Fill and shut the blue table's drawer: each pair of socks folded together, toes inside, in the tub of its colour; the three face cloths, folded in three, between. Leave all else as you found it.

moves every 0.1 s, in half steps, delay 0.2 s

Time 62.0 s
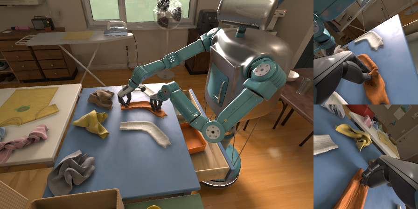C539 R456666450500600500402500478000t514540625i522548625m505550625e527620511 L503666442498600501573502432000t515461625i522449626m504452626e567640374

Rt507540478 L501500498t505461478
R498502499t505527487i498486493m500496496 Lt503473487i498516492m501504496
R496502498t502500497i499509500m499514500 L503500497t501501498i499491501m500486501
R494500498t502479500i500523501m499521500 L506502496t500521500i500477500m500475501
R494500500t503475500i501527500m500519500 L507502494t501526501i502477500m500473500
R492500499t501478501i501522500m500516501 L505500493t500521501i501480499m500483499
R493500497t500492500i500509499m500508500 L504500495t500508500i501492499m500493499
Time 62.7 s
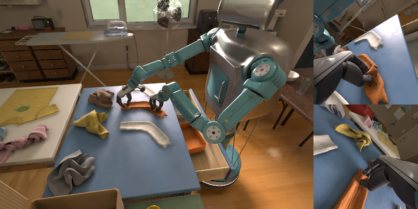C539 R455666449500600500402500478019t515530624i521563626m504566625e527620510 L504666442498600501573502432021t515471624i520435626m504434626e567640373

R494500498i500502500m500504500 L506500496
R494500498 L506500496
R494500500 L506500496
R492500499 L507502494
R492500499 L505502493
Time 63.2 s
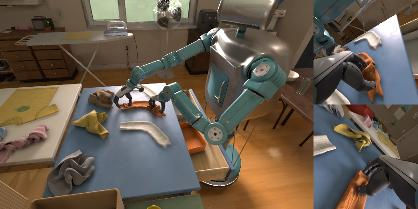C539 R453666449500600500402500478045t515517624i521577625m504576625e527619508 L505666440498600501573502432047t515484625i522423625m504422625e568640371

R494500498 L505500493
R494500498 L506500496
R494500500 L506500496
R494502500 L504500495
R496502498 L504500495
